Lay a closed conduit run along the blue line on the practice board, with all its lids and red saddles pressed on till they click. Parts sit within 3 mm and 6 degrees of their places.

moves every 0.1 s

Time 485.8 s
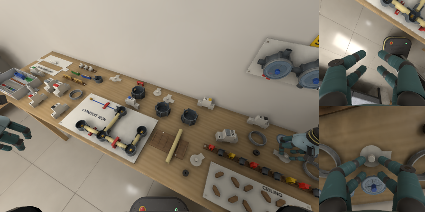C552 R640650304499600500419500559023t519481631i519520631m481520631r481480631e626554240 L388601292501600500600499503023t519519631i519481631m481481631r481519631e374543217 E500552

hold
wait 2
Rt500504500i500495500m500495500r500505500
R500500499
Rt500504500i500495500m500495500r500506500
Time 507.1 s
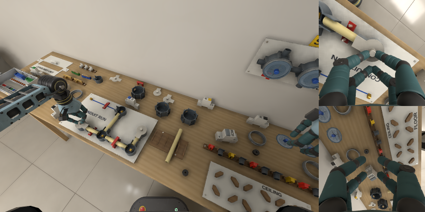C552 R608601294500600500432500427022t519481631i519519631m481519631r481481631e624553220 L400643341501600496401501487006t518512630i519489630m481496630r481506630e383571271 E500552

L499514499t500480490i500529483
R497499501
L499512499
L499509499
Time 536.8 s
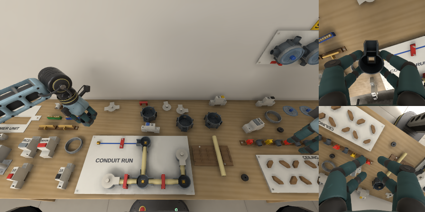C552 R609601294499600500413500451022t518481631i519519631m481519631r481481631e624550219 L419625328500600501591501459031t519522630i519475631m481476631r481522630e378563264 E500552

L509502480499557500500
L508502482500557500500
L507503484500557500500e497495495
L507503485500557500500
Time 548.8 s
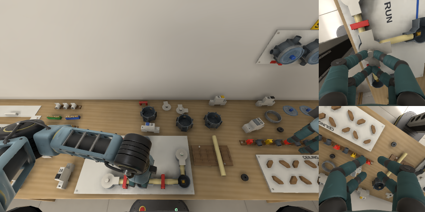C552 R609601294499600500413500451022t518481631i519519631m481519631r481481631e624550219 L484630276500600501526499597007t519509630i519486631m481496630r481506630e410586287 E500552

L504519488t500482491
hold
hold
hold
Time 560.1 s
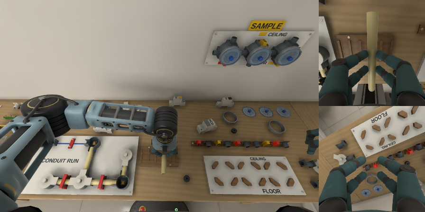C552 R627609291500600500413499549022t518481631i519519631m481519631r481481631e622550214 L501633299500600501600500498012t518515631i519486631m481486631r481515631e426574299 E500552

R535513492500556499500 L460454497500487500500
R534513492500556499500e500501499 L447463496499477500500
R534513492500556499500e501503503 L434472496499468500500
R535513492500556499500 L425478495499464501500
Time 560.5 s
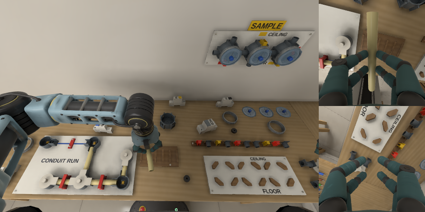C552 R640613288500600500460500592022t518481631i519519631m481519631r481481631e622550214 L484621298501600501597499525012t518515631i519486631m481486631r481515631e410568295 E500552

R535512492500556499500 L420481495499464501500
R535512492500556499500 L418482495499465501500
R534513492500556499500 L417483496499466501500
R532512492500556499500 L417483497500466501500
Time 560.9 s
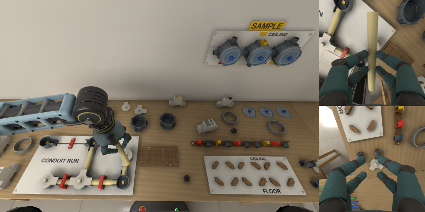C552 R651617286500600500517500599022t518481631i519519631m481519631r481481631e623549216 L461616297501600500582499557012t518515631i519486631m481486631r481515631e386563278 E500552

R528511493500556499500e503503508 L417484499500466501500
R524510494500556499500e502504507 L417483498500466501500
R520509495500556499500e502504507 L417483495499466501500
R520510496500552499500 L417483492499466501500
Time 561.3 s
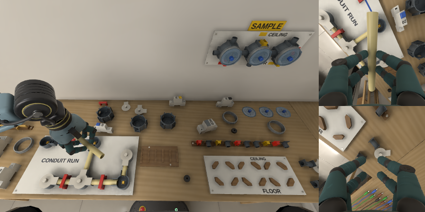C552 R660622285499600499578501562022t518481631i519519631m481519631r481481631e624551219 L430609297501600501550499587012t518515631i519486631m481486631r481515631e372554250 E500552

R523513495500544499500 L417483490499466501500
R525520495501531499500 L417483490500466501500
R525528494 L418483491500467501500e506486442
R520526495 L424484493500469501500e507492455
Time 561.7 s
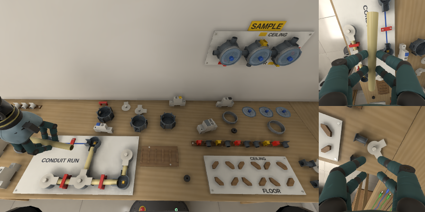C552 R669629283499600500595501532022t518481631i519519631m481519631r481481631e625551224 L403604294500600500514500599012t518515631i519486631m481486631r481515631e371546226 E500552

R512517497 L434487494500473501500e507496471
R505507499500500499500 L452490496500480501500
L471495497
hold
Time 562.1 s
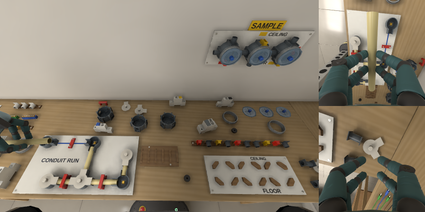C552 R671632283500600500595500531022t518481631i519519631m481519631r481481631e626552227 L389601293500600500493500600012t518515631i519486631m481486631r481515631e373545218 E500552

hold
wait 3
R499499499
R498499499
hold
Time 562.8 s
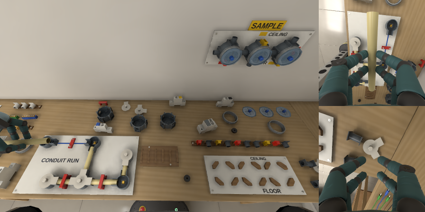C552 R671632283500600500595500531022t518481631i519519631m481519631r481481631e625552226 L388601293499600500492500600012t518515631i519486631m481486631r481515631e373545218 E500552

hold
hold
R500515501500488500500
R500530502500477500500
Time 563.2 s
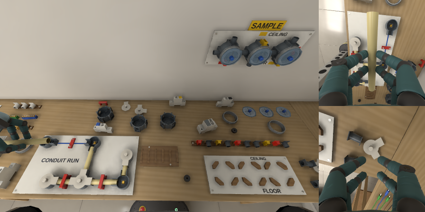C552 R671633283500600500594500534022t518481631i519519631m481519631r481481631e626552227 L388601293499600500492500600012t518515631i519486631m481486631r481515631e373545218 E500552

R501540503500476500500
R501540502500483500500
R501535501
R500527499
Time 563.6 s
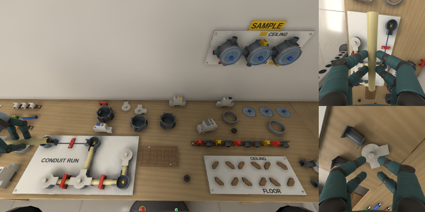C552 R671646284499600500584501554022t518481631i519519631m481519631r481481631e626554235 L388600293499600500492500600012t518515631i519486631m481486631r481515631e373545217 E500552

R500516499
hold
hold
hold
hold
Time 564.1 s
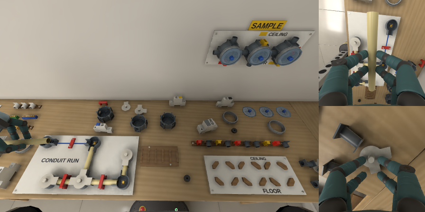C552 R671650284500600500584500554022t518481631i519519631m481519631r481481631e626555237 L388601293499600500492500600012t518515631i519486631m481486631r481515631e373545218 E500552

R499500499t500505500i500495500m500495500r500504500
hold
R499500498500499500500t500505500i500495500m500495500r500504500
Rt500505500i500495500m500495500r500504500
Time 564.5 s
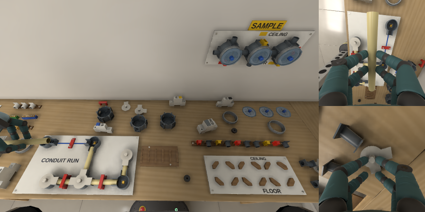C552 R671651284500600500584500555012t518486631i519514631m481514631r481485631e626555237 L388601293499600500492500600012t518515631i519486631m481486631r481515631e373545217 E500552

Rt500505500i500495500m500495500r500504500
Rt501500500i500499500m500495500r500504500
Rt500499499m500495500r500504500
Rm500495500r500504500
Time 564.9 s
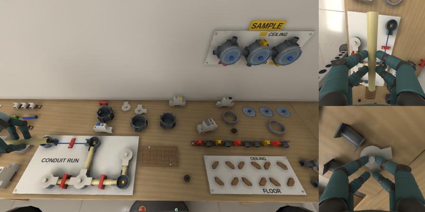C552 R671651284500600500583500555012t519486631i519514632m481508631r481489631e626555237 L388601293499600500492500600012t518515631i519486631m481486631r481515631e373545218 E500552

Rm500495500r500504500
Rr500504500
Rr500505500
Rt500503499i500493497m500494497r500505498
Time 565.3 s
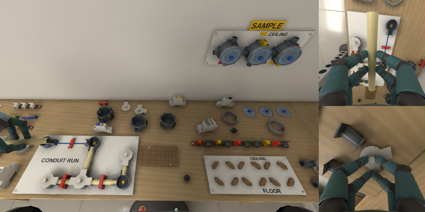C552 R671651284500600500583500555012t518486631i519514632m481506632r481492631e626555237 L388601293499600500492500600012t518515631i519486631m481486631r481515631e373545218 E500552

Rt500511495i500481491m500483490r500516491
Rt500518491i500471484m500473482r500526483
R500494500t500520490i500470483m500471480r500528481 L502507505
R500485500 L506521517500502500500
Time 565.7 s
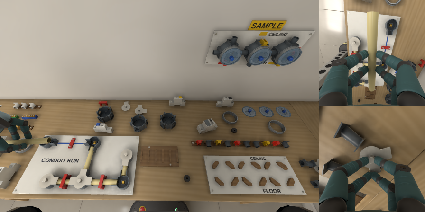C552 R671650284500600500583500555007t518488630i519511630m481504630r481494630e626555237 L389602294499600500492500600012t518515631i519486631m481486631r481515631e373545218 E500552

R499474500 L511538530500504500500
R497464500 L515553540499506499500
R492455501 L515562542500506499500
R485446502 L514566537500505500500
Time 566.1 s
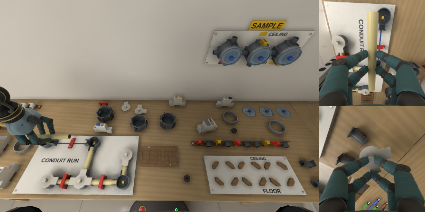C552 R669638284500600500583500555007t518488630i519511631m481504630r481494630e626553230 L393619306500600499498501600012t518515631i519486631m481486631r481515631e371549233 E500552

R472443503500496500500e496494467 L511563527
R458444505500488500500e494495466 L508558517i500512495r500486494
R444450507500480501500e493497470 L504544508
R433458510500476501500e493497477 L501527503
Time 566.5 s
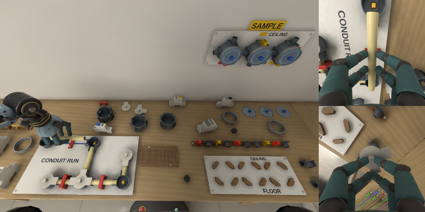C552 R658622286500600500577500564007t518488630i519511631m481504630r481494630e624551219 L396636312500600499500501600012t518515631i519486631m481486631r481515630e371555245 E500552

R426464511500475501500e495499484
R422468512500475501500
R420469512499475501500
R420470512499475501500
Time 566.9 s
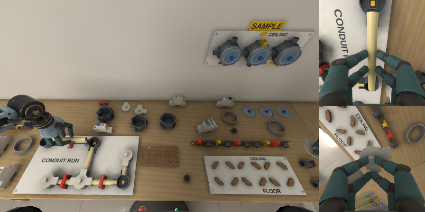C552 R630609291501600500553499585007t518488630i519511631m481504630r481494630e623550214 L396639313500600499500501600012t518515631i519486631m481486631r481514630e372556246 E500552

R426472510499477501500
R436476508500480502500
R454483505500486502500
R473490503
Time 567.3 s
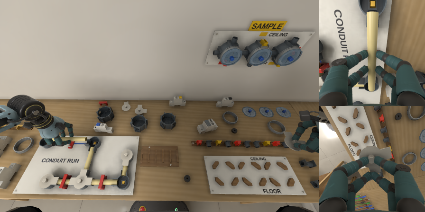C552 R612602293501600500535499594007t518488630i519511631m481504630r481494630e624549218 L396639313500600499500501600012t518515631i519486631m481486631r481514630e372556246 E500552

hold
hold
hold
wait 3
L501499499
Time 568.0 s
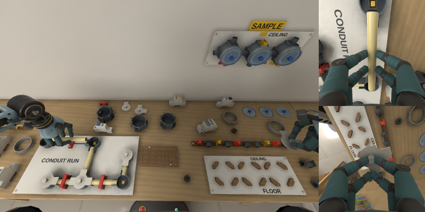C552 R609601294500600500532500595007t518488630i519511631m481504630r481494630e624549219 L396639313500600499500501600012t518515631i519486631m481486631r481514630e372556246 E500552

hold
hold
hold
L500506499501501500500
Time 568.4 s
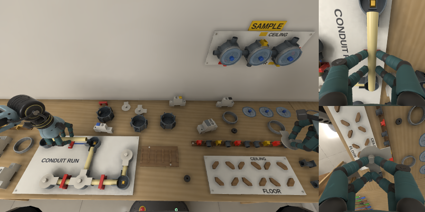C552 R609601294500600500532500595007t518488630i519511631m481504630r481494630e624549219 L396639313500600500500500600012t518515631i519486631m481486631r481514630e372556246 E500552

L501512499
L501517499
L500518499
L500517499
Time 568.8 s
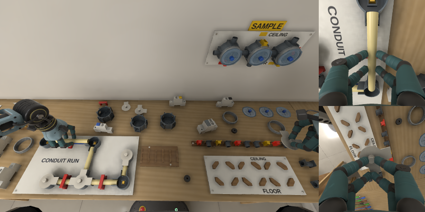C552 R609601294500600500532500595007t518488630i519511631m481504630r481494630e624549219 L396645313500600500501500600012t518515631i519486631m481486631r481514630e372557247 E500552

L500514499
L500509499
hold
hold
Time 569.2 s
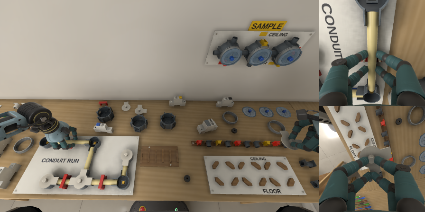C552 R609601294500600500532500595007t518488630i519511631m481504630r481494630e624549219 L396647313500600500501500600012t518515631i519486631m481486631r481514630e372558248 E500552

hold
R484502497500494500500e501503503 L500500499t500496499i500506498m500506498r500493497
R466505496500489500500e502504507 L500499499t500499500i500499500m500499500r500499500
R446508496500482500500 Lt500502500i500498500m500498500r500502500
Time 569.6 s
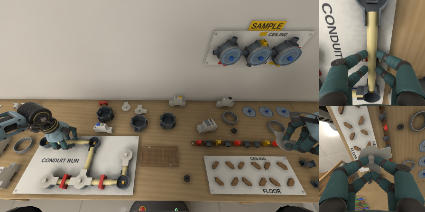C552 R604602293500600500527500596007t518488630i519511631m481504630r481494630e624550220 L396647313500600500501500600014t518515631i519485631m481485631r481515631e372558248 E500552

R434511498500478500500 L499498499t500504500i500497500m500497500r500503500
R428512505500475500500 L499490499r500503500
R425513512500474500500 L500479499t500502500i500498500m500498500
R424513517500475501500 L500466498i500498500m500498500
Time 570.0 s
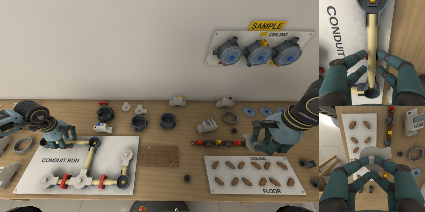C552 R579606296501600500497500600007t518488630i519511631m481504630r481494630e626550233 L396643313500600500501500600020t518519631i519482631m481482631r481518631e372557247 E500552

R424513516500476501500 L499456496t500501500r500501500
R423511510500477501500e483506584 L497447491500499499500
R422511502500478501500 L495443484500494499500
R422510492500478501500 L492443478499479499500r500501500
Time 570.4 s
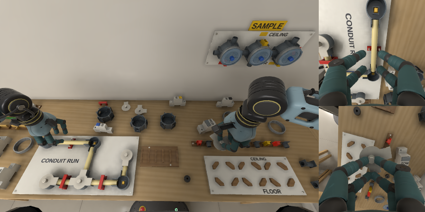C552 R553610299501600499471501596007t518488630i519511631m481504630r481494630e622553261 L395626309500600501497499600022t518519631i519481631m481481631r481519631e371552240 E500552

R423510483500478501500 L490447473499462499500
R426511473500477502500 L488448467499449499500e502487461
R428512467500477502500 L487449463499445499500e504490455
R430512464500475502500 L488454464499450500500
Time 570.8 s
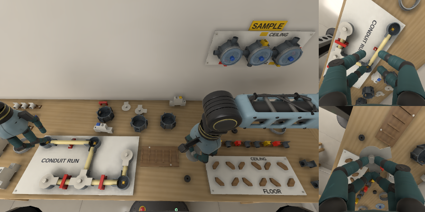C552 R528614290501600499447501585007t518488630i519511631m481504630r481494630e607556284 L391609299500600501445499584022t518520631i519481631m481481631r481520631e372547226 E500552

R430512465501474501500 L490462468499459500500
R428513472500474501500 L493477479499473500500
R425513479500474501500 L497488489
R423513485500474501500e416509526
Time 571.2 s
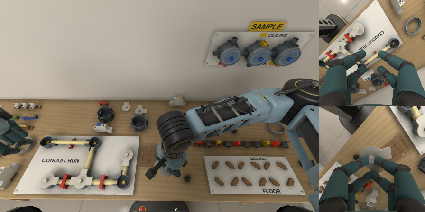C552 R507618283502600500427501568007t518488630i519511631m481504630r481494630e581562300 L389602293500600501423499564022t518520631i519481631m481481631r481520631e374546218 E500552

R423513488500473502500
R425513489500470502500 L501499499
R429515489500467502500
R436520490500473501500
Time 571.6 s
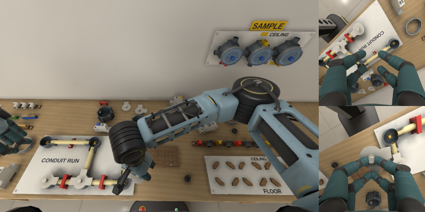C552 R480623278502600500407502536007t518488630i519511631m481504630r481494630e554563304 L389601293500600500423500563022t518520631i519481631m481481631r481520631e374546217 E500552

R444525492500483501500
R458531495
R473533497
R486525498501499502500
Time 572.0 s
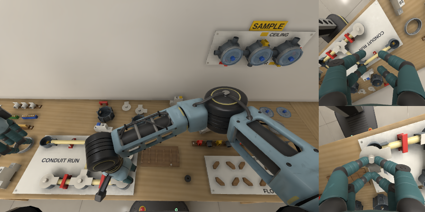C552 R466633277502600500404502526007t518488630i519511631m481504630r481494630e539568300 L389601293500600500423500563022t518520631i519481631m481481631r481520631e374546218 E500552

R495514499
hold
hold
hold
hold
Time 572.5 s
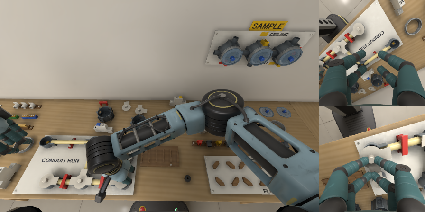C552 R465636277500600500403500526007t518488630i519511631m481504630r481494630e537570299 L389601293500600500423500563022t518520631i519481631m481481631r481520631e374546218 E500552

hold
hold
R502499499 L502499499
R503499499
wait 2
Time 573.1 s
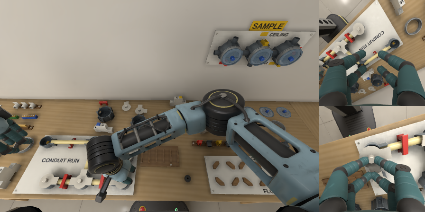C552 R466636277500600500403500526007t518488630i519511631m481504630r481494630e538570299 L389601293500600500423500563022t518520631i519481631m481481631r481520631e374546218 E500552

hold
R500505499500500501500
R500509499500500502500
R500512499
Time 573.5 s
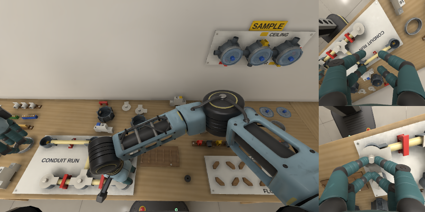C552 R465637277499600500403499526007t518488630i519511631m481504630r481494630e538570299 L389601293500600500423500563022t518520631i519481631m481481631r481520631e374546218 E500552

R501511499
R501511499
R501510499
Re498500499
